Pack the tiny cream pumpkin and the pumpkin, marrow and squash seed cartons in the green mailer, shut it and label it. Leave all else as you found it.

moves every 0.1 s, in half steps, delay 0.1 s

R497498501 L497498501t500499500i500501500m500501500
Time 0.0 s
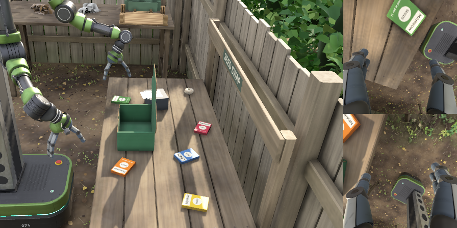C532 R403737558513599499423509436126t500425646i512574647m488574647e337661617 L433737733509599491408505462126t500575645i512426647m488426647e364649741

L503496513500496500500t500497501i500503501m500503501
L507494530499488497500t500489504i500509503m500509503
L517490555498478495500t500495500i500505500m500505500
L524488577497470492500
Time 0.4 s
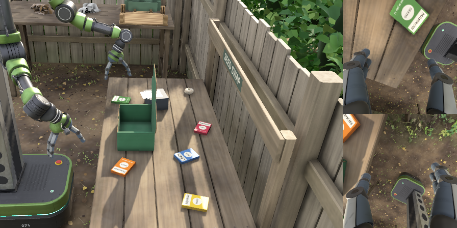C532 R403737558513599499423509436126t500425646i512574647m488574647e337661617 L434736736510599491409505458121t500569648i512431648m488431648e364649742

L531484591497464492500i500500498m500500498
L532482598497460492500t500497501i500502501m500502501
L530480597497460492500t500486503i500510502m500510502
L528478596498460490500t500497501i500503501m500503501
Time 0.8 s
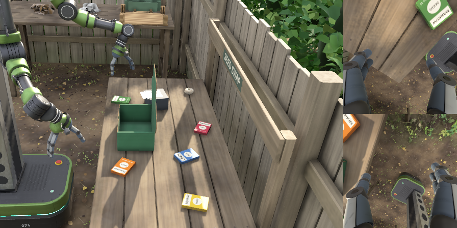C532 R403737558513599499423509436126t500425646i512574647m488574647e337661617 L441733753517598493423508437112t500564647i512435648m488435648e366647750

L523480585497466492500t500494501i500506501m500506501
L516484566499472493500t500508497i500494498m500494498
L510490543500482496500
hold
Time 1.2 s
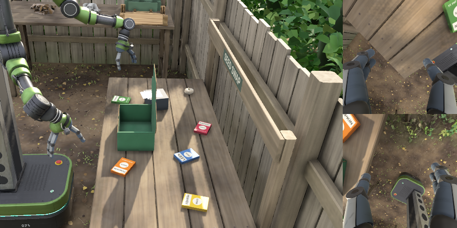C532 R403737558513599499423509436126t500425646i512574647m488574647e337661617 L444730766522597495435511424113t500565646i512435648m488435648e366646756

L501496507
hold
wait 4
L496498500
hold
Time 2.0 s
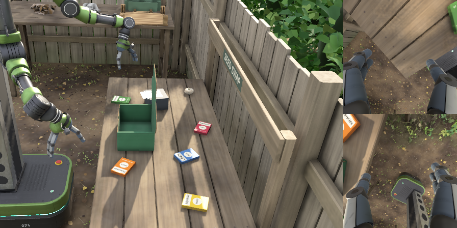C532 R403737558513599499423509436126t500425646i512574647m488574647e337661617 L445730767522597496436511424118t500568645i512433647m488433647e366646756

hold
L497498501
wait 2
L497498501
B504496499
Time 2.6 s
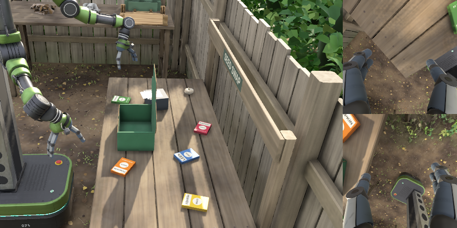C532 R403737558513599499423509436126t500425646i512574647m488574647e337661617 L445730767522597496436511424118t500568645i512433647m488433647e366646756

B511489497
B518482494
L505500494500500500500 B525476492
B531470490
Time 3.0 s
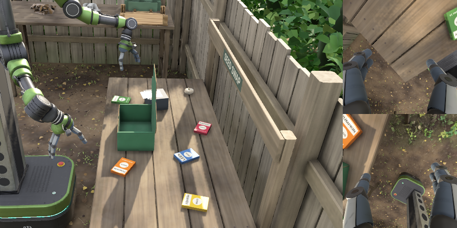C532 R407736553513599498423509437126t500425646i512574647m488574647e341661613 L451730761523597495436511424118t500568645i512433647m488433647e371646752

B536464488
R501502498 B540459487
B544456486
B547454485
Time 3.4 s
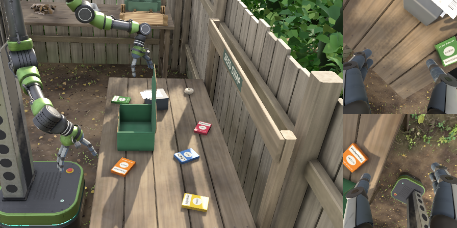C532 R423737532513599498420509441126t500425646i512574647m488574647e360661594 L475730737522597494432511427118t500568645i512433647m488433647e396646731

B548453484
B548452485
B547453485
B546454485
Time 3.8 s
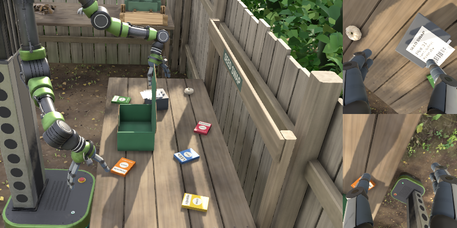C532 R439737507513599497417509444126t500425646i512574647m488574647e378661573 L501730710522597493429511430118t500568645i512433647m488433647e421646708

B543457486
B539461487
B534466489
B529471491
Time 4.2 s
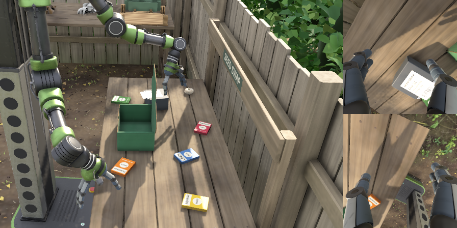C532 R450737488512599497415509448126t500425646i512574647m488574647e390661559 L519730689521597493427511433118t500568645i512433647m488433647e437646692

B523477493
B517484494
L496498504 B510491497
hold
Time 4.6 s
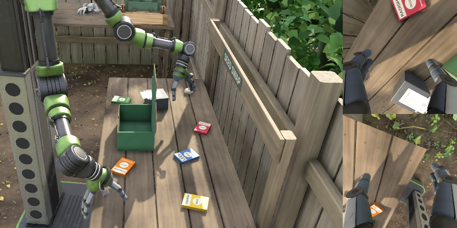C532 R456737478512599497414509449126t500425646i512574647m488574647e399661548 L530730677521597492425511435118t500568645i512433647m488433647e448647680

hold
hold
hold
hold
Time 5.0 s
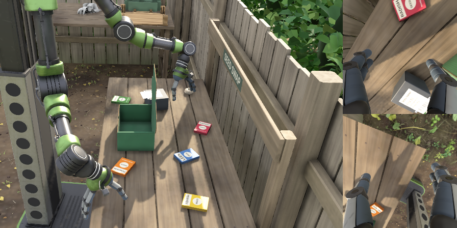C532 R456736478513599497414509449126t500425646i512574647m488574647e399661547 L529730678522597492425511434118t500568645i512433647m488433647e449647679

hold
hold
hold
hold
